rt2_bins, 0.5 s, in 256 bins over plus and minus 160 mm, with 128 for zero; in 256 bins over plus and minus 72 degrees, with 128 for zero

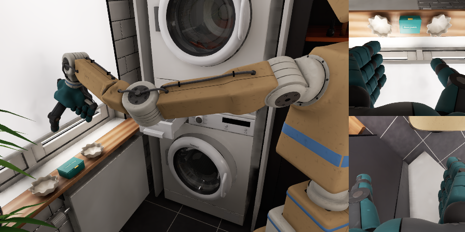R 372 -257 663, 0 0 -100, 0 100 0, 156, tips 0 -96 181, 43 93 184, 14 93 184, -14 93 184, -43 93 184. L 533 825 993, 31 32 -89, -71 70 0, 106, tips 0 68 181, 43 -64 184, 14 -64 184, -14 -64 184, -43 -64 184. Camera -418 663 1424, 85 -25 -46, -31 -95 -5

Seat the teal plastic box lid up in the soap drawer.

0 127 127 91 128 128 128 0 128 128 128 128 128 128 128 128 128 128 128 128 128 128 128 128 128 92 128 128 128 80 128 128 128 128 128 128 128 128 128 128 128 128 128 128 128
